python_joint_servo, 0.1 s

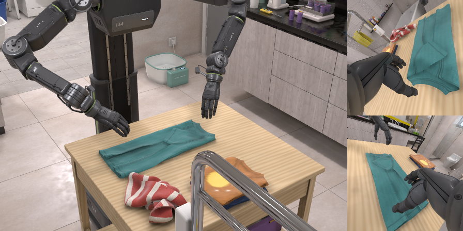R joints 21 65 -45 99 101 -42 -26, 438 -255 933, -18 32 -93, 78 62 6, 72, tips 12 -3 104, 18 82 105, 3 81 105, -11 82 103, -23 82 89. L joints 88 40 -129 101 39 -17 52, 495 109 919, 2 -3 -100, -65 76 -3, 67, tips 13 0 104, 18 -79 105, 3 -80 105, -11 -80 102, -23 -80 90. Torso joints 850. Base. Camera 1696 -824 1776, -73 47 -50, 55 84 -1
right.servo_j([0.365, 1.143, -0.777, 1.734, 1.762, -0.731, -0.463])
right.gripper.move(0.072)
right.move_thumb(0.012, -0.003, 0.104)
right.move_index(0.018, 0.082, 0.105)
right.move_middle(0.003, 0.081, 0.105)
right.move_ring(-0.011, 0.082, 0.103)
right.move_little(-0.023, 0.082, 0.089)
left.servo_j([1.530, 0.690, -2.252, 1.763, 0.674, -0.291, 0.909])
left.gripper.move(0.067)
left.move_thumb(0.013, 0.000, 0.104)
left.move_index(0.018, -0.079, 0.105)
left.move_middle(0.003, -0.080, 0.105)
left.move_ring(-0.011, -0.080, 0.102)
left.move_little(-0.023, -0.080, 0.090)
torso.move(0.850)
base.move(0.000, 0.000, 0.000)

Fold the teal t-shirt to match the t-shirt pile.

right.servo_j([0.427, 1.136, -0.860, 1.806, 1.437, -0.709, -0.064])
right.gripper.move(0.075)
right.move_thumb(0.012, -0.004, 0.104)
right.move_index(0.018, 0.083, 0.105)
right.move_middle(0.003, 0.083, 0.105)
right.move_ring(-0.011, 0.083, 0.102)
right.move_little(-0.023, 0.083, 0.089)
left.servo_j([1.564, 0.595, -2.342, 1.702, 0.726, -0.172, 0.846])
left.move_middle(0.003, -0.079, 0.105)
left.move_little(-0.023, -0.081, 0.089)
